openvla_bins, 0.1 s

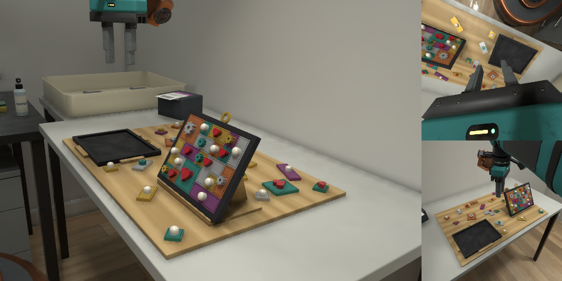R -193 -175 812, -4 95 31, -93 -15 34, 40. Camera 354, 3 -95 -32

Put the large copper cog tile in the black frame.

136 135 144 128 138 131 93
